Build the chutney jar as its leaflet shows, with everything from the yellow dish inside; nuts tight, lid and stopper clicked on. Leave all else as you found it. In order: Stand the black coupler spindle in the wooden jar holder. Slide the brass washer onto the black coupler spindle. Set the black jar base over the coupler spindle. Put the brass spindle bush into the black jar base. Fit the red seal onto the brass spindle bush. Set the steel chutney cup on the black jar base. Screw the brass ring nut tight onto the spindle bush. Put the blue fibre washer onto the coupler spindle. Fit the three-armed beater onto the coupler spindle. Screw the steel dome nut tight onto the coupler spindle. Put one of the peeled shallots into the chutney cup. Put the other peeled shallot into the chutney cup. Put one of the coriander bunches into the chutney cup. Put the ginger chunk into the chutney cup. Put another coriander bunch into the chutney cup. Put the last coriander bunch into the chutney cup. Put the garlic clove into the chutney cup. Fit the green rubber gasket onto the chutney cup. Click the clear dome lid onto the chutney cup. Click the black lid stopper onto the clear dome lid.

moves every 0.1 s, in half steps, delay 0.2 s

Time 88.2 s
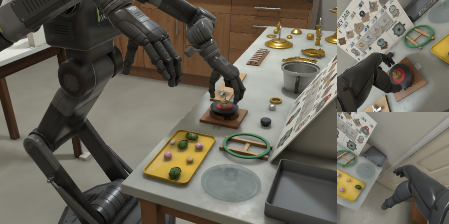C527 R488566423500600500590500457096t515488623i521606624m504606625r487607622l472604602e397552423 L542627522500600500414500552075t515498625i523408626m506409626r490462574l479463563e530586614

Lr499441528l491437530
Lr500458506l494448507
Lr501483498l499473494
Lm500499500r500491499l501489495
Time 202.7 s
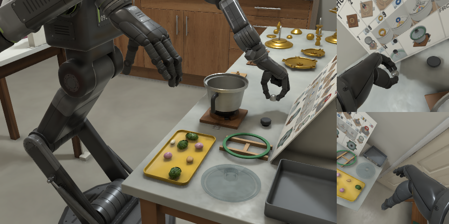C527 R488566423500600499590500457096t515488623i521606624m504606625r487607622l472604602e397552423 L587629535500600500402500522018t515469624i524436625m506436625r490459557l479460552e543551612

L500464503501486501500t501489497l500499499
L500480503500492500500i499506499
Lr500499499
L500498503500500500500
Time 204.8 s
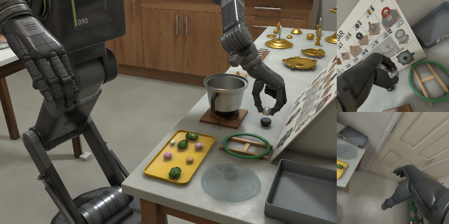C527 R445566403499600499576500435096t515488623i521606624m504606625r487607622l472604602e356552427 L569621486500600500407500535018t516469624i524437625m506437625r490457555l478458551e546547571

hold
hold
hold
hold
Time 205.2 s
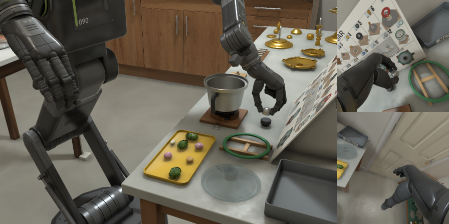C527 R444566403500600500576500435096t515488623i521606624m504606625r487607622l472604602e356552427 L568620486500600500407500536018t516469624i524437625m506437625r490457555l478458551e546547571

L500484506500496500500
L494468508500492500500
L486444520500486500500
L473432538500480500500
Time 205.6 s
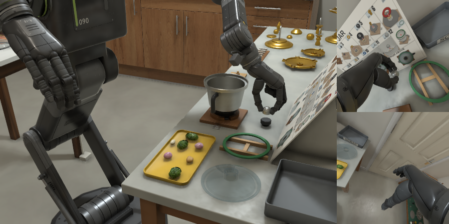C527 R445566403499600500576500435096t515488623i521606624m504606625r487607622l472604602e356552427 L568617486500600500406500533018t516469624i524437625m506437625r490457555l478458551e546546571

L462432558500476500500e504464535
L452444571500474500500t500490497i499505498e504468544
L446460579500472500500t500489497i499506498m499506498e503478545
L442476586501472501500e501490544
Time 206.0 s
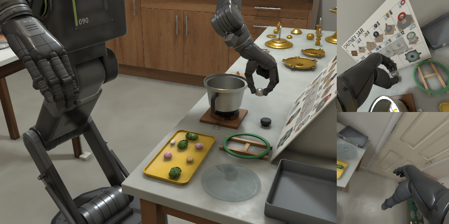C527 R444566403500600500576500435096t515488623i521606624m504606625r487607622l472604602e356551427 L561605496500600499402500518017t516469624i523437625m506437625r490457555l478458551e547539578

L441490588501472501500t501489497e500496542
L442510586501474501500e500506540
L448528575501474501500e500516525
L456546564501476501500e500526514
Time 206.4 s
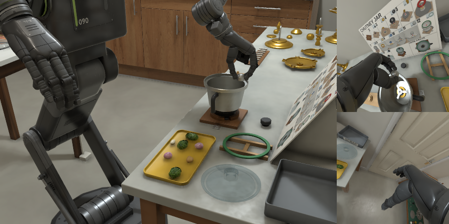C527 R444566403500600500576500435096t515488623i521606624m504606625r487607622l472604602e356551427 L549602513501600499400501499017t515469624i523437625m506437625r490457555l478458551e547538587

L473554541501480501500
L486554523501484501500t500491498i499505499m501505498
L493544510t500493498i500504499m501504498
L497526503
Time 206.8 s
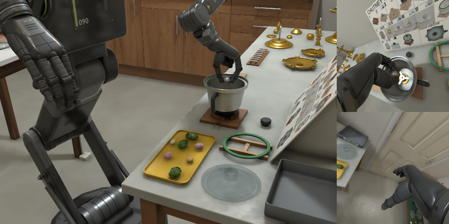C527 R444566403500600500576500435096t515488623i521606624m504606625r487607622l472604602e356552427 L543613522500600500401500485017t515469624i523437625m506437625r490457555l478458551e547544588

L500512503
Li499503499
L500498503
hold
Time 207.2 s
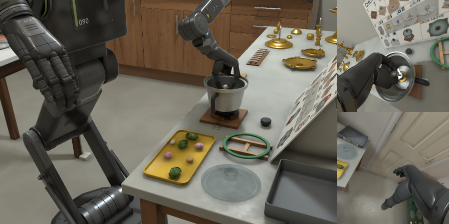C527 R444566403500600500576500435096t515488623i521606624m504606625r487607622l472604602e356552427 L543617522500600500401500484018t515470624i524437625m507437625r490457555l478458551e547546588

hold
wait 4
L500504500
L501508499
L500516500
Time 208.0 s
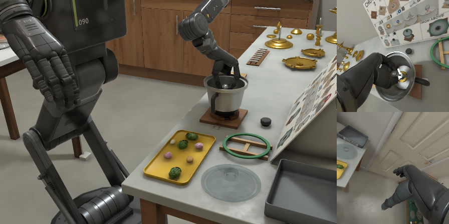C527 R444566403500600500576500435096t515488623i521606624m504606625r487607622l472604602e356552427 L542617522500600500401500484018t515470624i524437625m507437625r490457555l478458551e547546587

L501520501
L500522503
L500518503
L500512503
